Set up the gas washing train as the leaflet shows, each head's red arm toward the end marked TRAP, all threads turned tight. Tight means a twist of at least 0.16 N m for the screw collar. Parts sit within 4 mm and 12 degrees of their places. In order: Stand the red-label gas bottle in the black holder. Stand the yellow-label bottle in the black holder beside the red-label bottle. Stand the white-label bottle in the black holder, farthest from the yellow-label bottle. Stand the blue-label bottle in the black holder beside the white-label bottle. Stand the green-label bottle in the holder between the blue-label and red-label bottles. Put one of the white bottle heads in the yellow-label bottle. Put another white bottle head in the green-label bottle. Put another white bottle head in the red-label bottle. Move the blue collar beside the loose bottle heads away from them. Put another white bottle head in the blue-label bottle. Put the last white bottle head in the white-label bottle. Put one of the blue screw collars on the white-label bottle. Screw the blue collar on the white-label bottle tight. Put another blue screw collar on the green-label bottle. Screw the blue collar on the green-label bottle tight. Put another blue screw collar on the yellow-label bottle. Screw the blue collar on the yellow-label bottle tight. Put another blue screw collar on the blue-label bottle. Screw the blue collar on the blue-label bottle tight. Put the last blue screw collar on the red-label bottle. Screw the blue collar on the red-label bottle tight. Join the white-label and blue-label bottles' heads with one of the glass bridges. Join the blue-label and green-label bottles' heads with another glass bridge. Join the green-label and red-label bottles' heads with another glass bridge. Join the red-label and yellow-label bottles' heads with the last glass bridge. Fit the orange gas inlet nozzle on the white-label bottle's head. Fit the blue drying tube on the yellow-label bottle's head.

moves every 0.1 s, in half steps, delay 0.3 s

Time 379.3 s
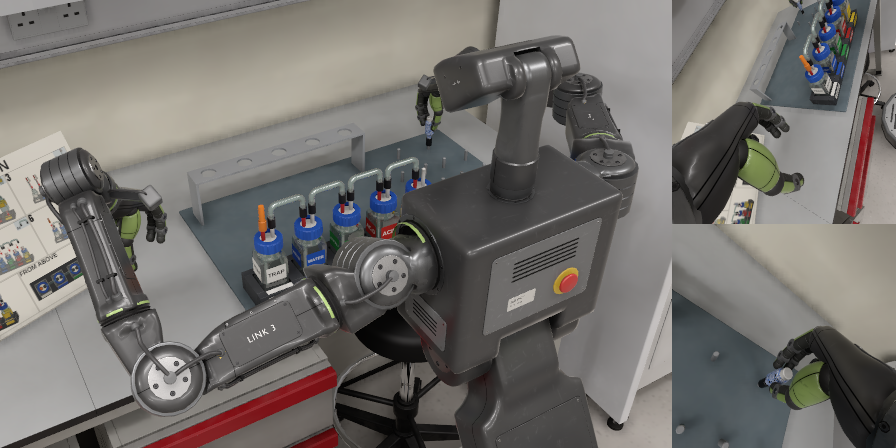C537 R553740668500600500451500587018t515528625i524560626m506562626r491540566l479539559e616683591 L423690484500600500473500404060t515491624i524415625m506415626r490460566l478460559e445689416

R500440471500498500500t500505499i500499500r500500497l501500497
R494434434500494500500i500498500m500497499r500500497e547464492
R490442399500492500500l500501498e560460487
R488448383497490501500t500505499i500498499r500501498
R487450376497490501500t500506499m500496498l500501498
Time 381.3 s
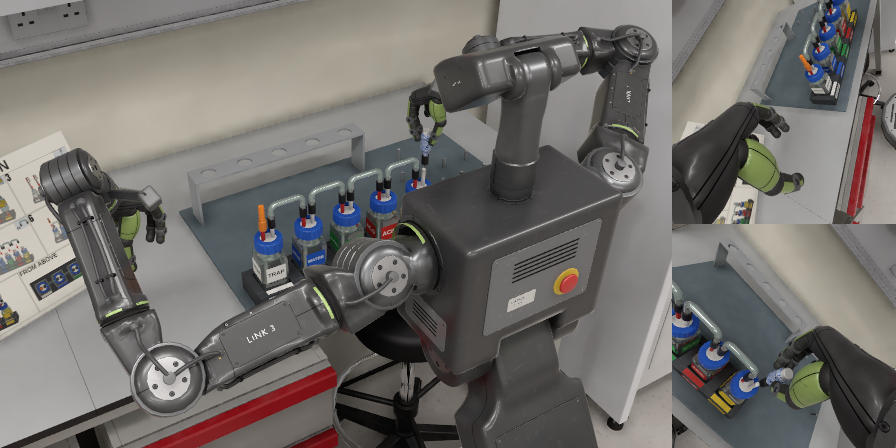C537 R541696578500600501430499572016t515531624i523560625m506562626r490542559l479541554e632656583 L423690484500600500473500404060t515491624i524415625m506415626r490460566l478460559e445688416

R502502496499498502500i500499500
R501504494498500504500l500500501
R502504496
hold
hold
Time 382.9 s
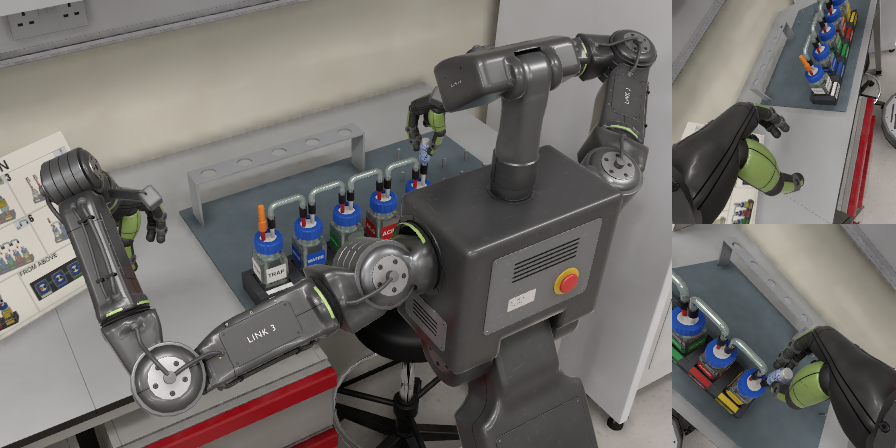C537 R540701577498600498430500571016t515530624i524560625m506562625r490541560l478541555e633659584 L423690484500600500473500404060t515491624i524415625m506415626r490460566l478460559e445688416

Rt500503500m500497499
Rt500501500i500499500m500499500
R504498500t500499500i500501500m500501500
Rt500497500i500504500m500503500
R503498499t500495500i500506500m500505500
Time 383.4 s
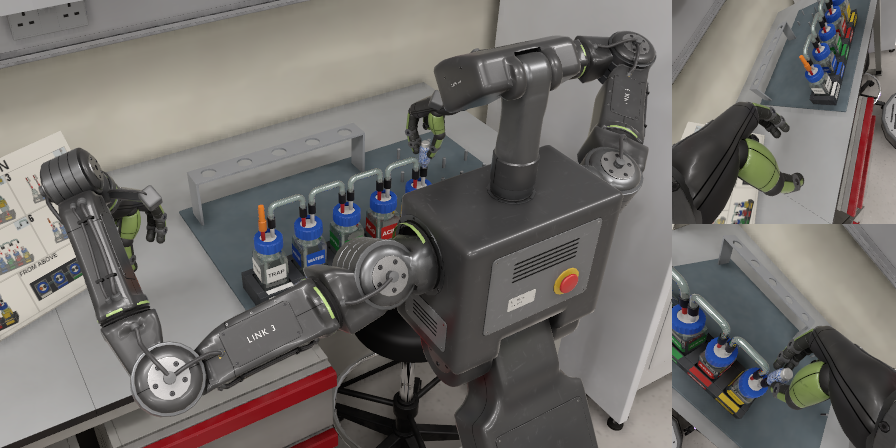C537 R540702577498600498430500571016t515530625i524560625m506562625r490541560l478541555e633660584 L423690484500600500473500404060t515491624i524415625m506415626r490460566l478460559e445688416

Rt500486500i500516500m500515500r500500502l500500502
Rt500487500i500516500m500515500r500498503
Rr500498503
Rr500499503l500500502
Ri500501500
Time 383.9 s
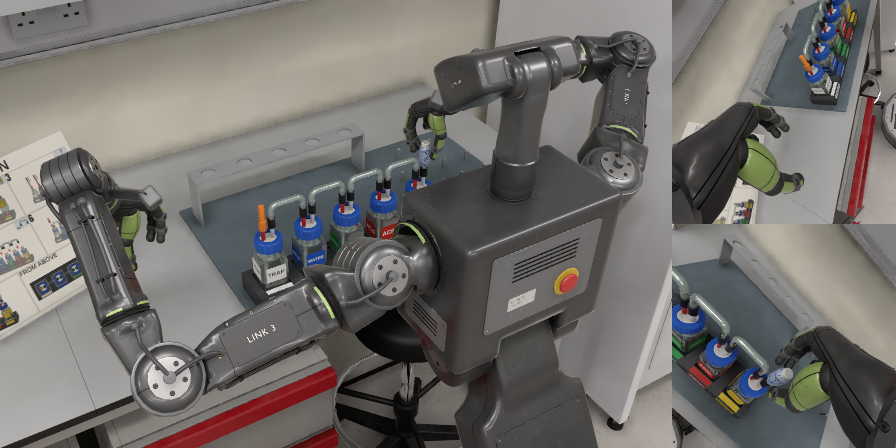C537 R540702577498600498430500571037t515520625i524572626m506572626r490541561l478540556e633660584 L423690484500600500473500404060t515491624i524415625m506415626r490460566l478460559e445688416

Rr500501502l501499502
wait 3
R504494500
R504464500
R509432500502498501500e506468487
R543430502502486501500
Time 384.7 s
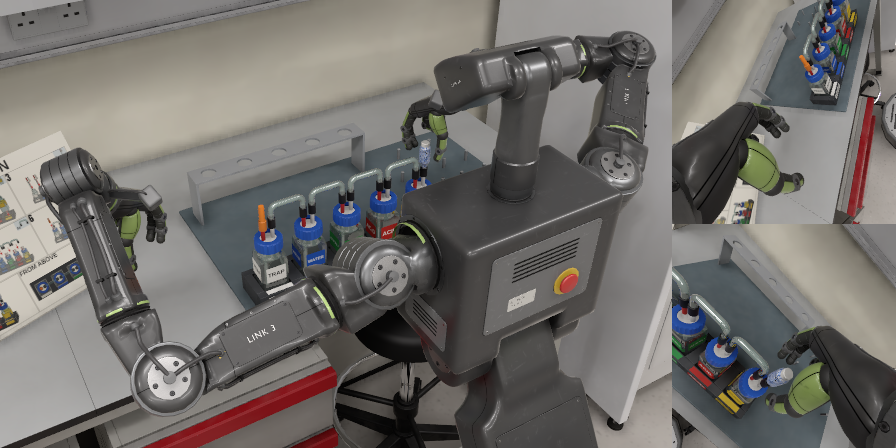C537 R540702577498600498430500571051t515514625i524579625m506580626r490540566l479540559e633660584 L423690484500600500473500404060t515491624i524415625m506415626r490460566l478460559e445688416

R588448504501474498500
R621474508501466498500
R636494510503460499500
R637504511501458498500
R634506509501460498500
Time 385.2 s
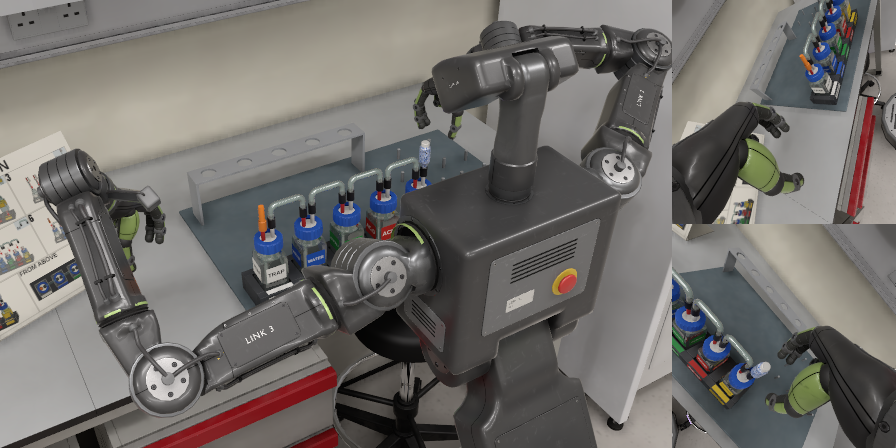C537 R549689577499600499423499564051t515514625i524579625m506580626r490540566l479540559e644658579 L422690484500600500473500404060t515491624i524415625m506415626r490460566l478460559e445689416

R618506506501464498500
R598504506501470498500
R559504504499480497500
hold
hold
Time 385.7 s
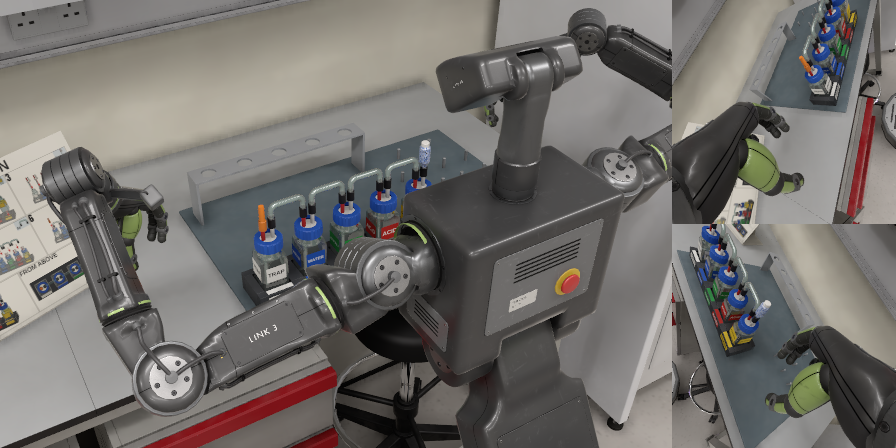C537 R585689580499600501406499533051t515514625i524579625m506580626r490540566l479540559e673676556 L423689484500600500473500404060t515491624i524415625m506415626r490460566l478460559e445688416

hold
hold
R503498499
hold
hold
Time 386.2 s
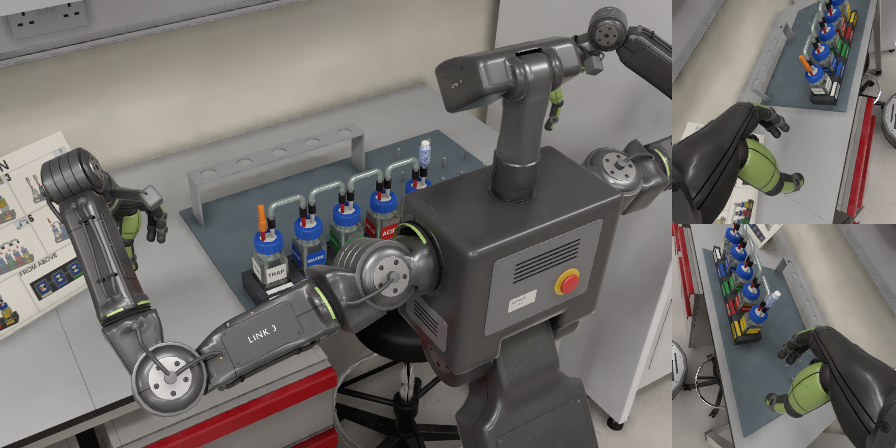C537 R592689581500600500403500524051t515514625i524579625m506580626r490540566l479540559e676678551 L423689484500600500473500404060t515491624i524415625m506415626r490460566l478460559e445688416

hold
hold
hold
hold
hold
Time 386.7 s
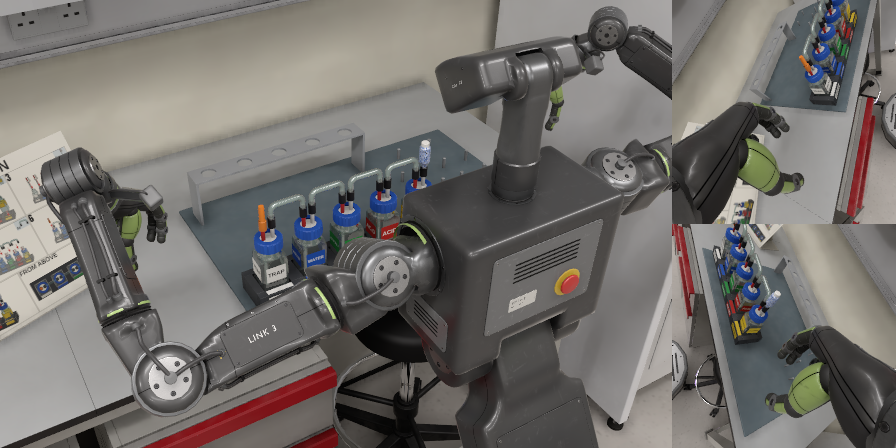C537 R592689580500600500403500524051t515514625i524579625m506580626r490540566l479540559e676678551 L423689484500600500473500404060t515491624i524415625m506415626r490460566l478460559e445688416

hold
hold
hold
hold
hold
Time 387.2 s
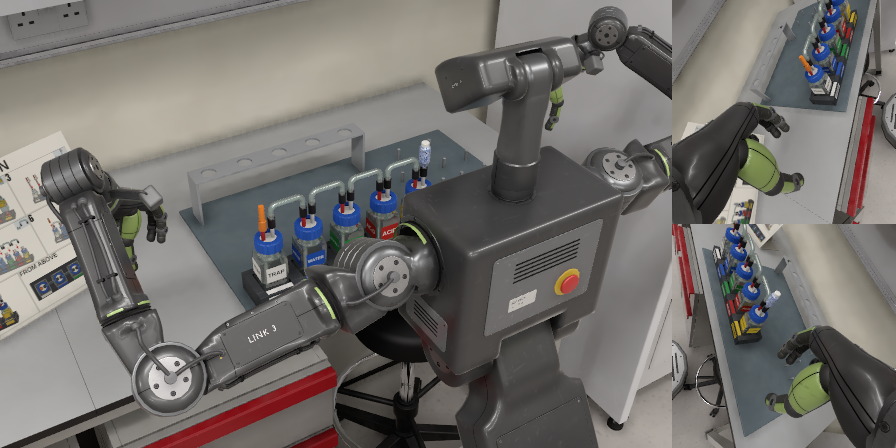C537 R592689580500600500403500524051t515514625i524579625m506580626r490540566l479540559e676678551 L423689484500600500473500404060t515491624i524415625m506415626r490460566l478460559e445688416

done
